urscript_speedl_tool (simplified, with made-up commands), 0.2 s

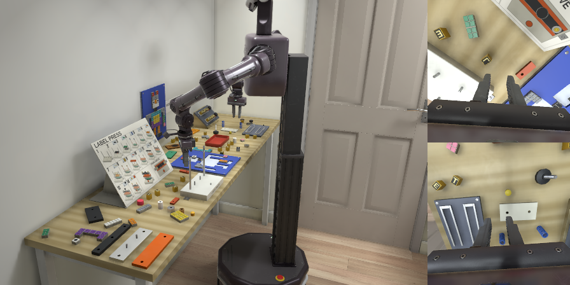R 149 654 2327, 0 100 0, -93 0 37, 25. L -126 685 1634, 0 100 0, -21 0 98, 28. Base. Camera 766, 0 34 94, 100 -1 0

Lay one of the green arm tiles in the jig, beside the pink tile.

right: speedl(in_tool([0.000, 0.000, 0.000, 0.00, 0.00, 0.00]), a=5)
right: rq_move(196)
left: speedl(in_tool([0.188, -0.144, 0.031, 0.02, -0.01, -0.55]), a=5)
left: rq_move(189)
set_base([0.000, 0.000, 0.00])
